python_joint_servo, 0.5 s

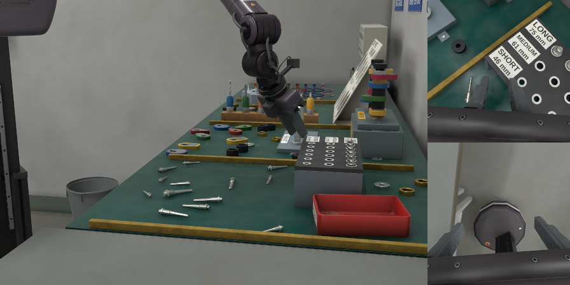R joints -8 1 -2 112 3 -104 24, 404 -215 1004, 0 0 -100, -41 -91 0, 110. L joints 27 92 -65 93 -53 -33 2, 311 658 1021, 0 55 -83, 100 1 1, 31. Torso joints 946. Base. Camera 1348 -226 1311, -83 51 -23, 53 85 -1
right.servo_j([-0.142, 0.017, -0.041, 1.954, 0.048, -1.813, 0.423])
right.gripper.move(0.110)
left.servo_j([0.477, 1.609, -1.129, 1.621, -0.925, -0.583, 0.043])
left.gripper.move(0.031)
torso.move(0.946)
base.move(0.000, 0.000, 0.000)

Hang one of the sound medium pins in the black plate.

right.servo_j([-0.140, 0.018, -0.041, 1.953, 0.048, -1.813, 0.424])
left.servo_j([0.379, 1.689, -1.256, 1.624, -0.691, -0.181, 0.009])
